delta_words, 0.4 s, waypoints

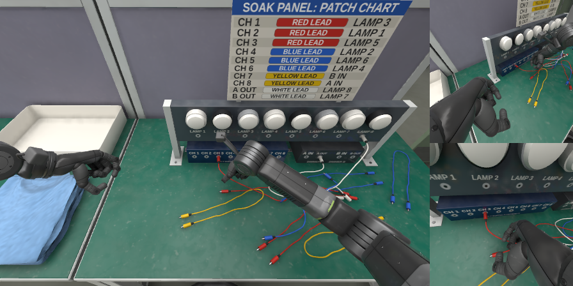R 45 599 394, -46 88 -8, 50 33 80, 13, tips 17 27 106, 18 67 108, 6 43 74, -10 40 66, -22 39 60. L -273 458 282, 46 86 -21, -32 -6 -95, 13, tips 17 -27 106, 18 -66 108, 6 -43 75, -10 -40 66, -22 -39 60. Base. Head 0 47. Camera 1485, 0 73 68, 100 0 0

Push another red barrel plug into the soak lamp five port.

R down 11 near 16 tipaway 12 ccw 22 tipright 2 open 1t500499500i500500500m500500500r500500500l501500499 L near 1 ccw 1 open 1t500500500i500500500m501500500r500500500l501500500 B500499500
